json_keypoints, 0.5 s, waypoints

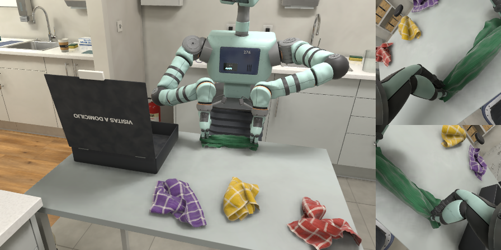R 430 -102 36, -39 0 -92, 92 0 -39, 0, tips 12 32 105, 18 41 105, 4 41 106. L 429 94 35, -39 0 -92, -92 0 39, 0, tips 13 -30 105, 19 -41 105, 4 -39 105. Base. Camera 1502 36 598, -88 -18 -43, -20 98 1
{"right": {"points": [476.4, -101.9, 146.6, 420.6, -101.6, 39.9, 439.0, -101.5, 32.1], "thumb": [12.1, 32.3, 105.3], "index": [17.6, 41.0, 105.1], "middle": [3.8, 40.6, 105.6]}, "left": {"points": [476.1, 93.7, 145.4, 420.0, 94.1, 38.9, 438.5, 94.2, 31.1], "thumb": [12.9, -30.3, 105.5], "index": [19.1, -40.6, 105.1], "middle": [3.9, -39.2, 104.8]}, "base": [0.0, 0.0, 0.000]}

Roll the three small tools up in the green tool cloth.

{"right": {"points": [512.8, -100.2, 125.5, 431.5, -100.6, 36.7, 447.7, -100.6, 24.2], "thumb": [14.7, 52.1, 97.5], "index": [16.2, 28.3, 99.4], "middle": [4.3, 35.1, 102.5]}, "left": {"points": [513.1, 93.6, 125.7, 431.8, 93.4, 36.9, 447.6, 93.4, 24.7], "thumb": [14.4, -50.9, 96.8], "index": [16.5, -28.7, 99.8], "middle": [4.1, -34.0, 101.8]}, "base": [0.1, 0.1, 0.000]}
